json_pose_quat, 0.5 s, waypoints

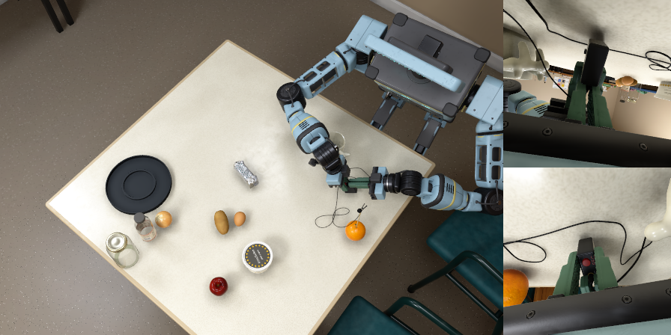R 538 -41 47, -15 42 -90, -94 -35 0, 21. L 530 -18 72, 31 -86 -41, 94 34 0, 6. Base. Camera 1403 190 1680, -39 -30 -87, -57 82 -3
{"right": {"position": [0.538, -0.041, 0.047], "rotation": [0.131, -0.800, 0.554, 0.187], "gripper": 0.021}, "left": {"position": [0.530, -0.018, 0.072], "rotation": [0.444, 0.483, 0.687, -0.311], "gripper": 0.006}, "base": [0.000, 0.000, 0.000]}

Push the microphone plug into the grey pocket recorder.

{"right": {"position": [0.538, -0.040, 0.046], "rotation": [0.130, -0.801, 0.554, 0.186], "gripper": 0.000}, "left": {"position": [0.530, -0.019, 0.072], "gripper": 0.022}}
